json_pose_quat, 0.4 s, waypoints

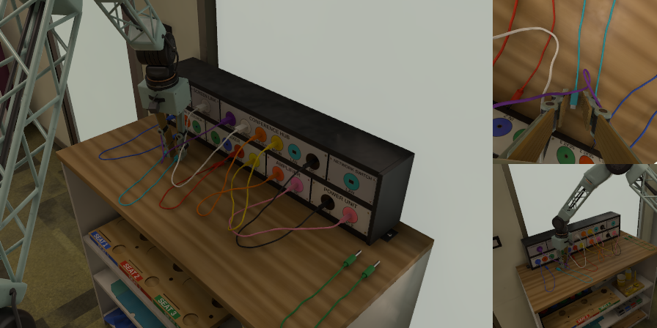R 506 -698 38, 4 -12 -99, 93 37 0, 28. Base. Camera -547 -4 817, 61 -57 -56, -69 -73 0
{"arm": {"position": [0.506, -0.698, 0.038], "rotation": [0.050, 0.560, 0.826, -0.036], "gripper": 0.028}, "base": [0.000, 0.000, 0.000]}

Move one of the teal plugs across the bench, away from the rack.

{"arm": {"position": [0.506, -0.701, 0.024]}}
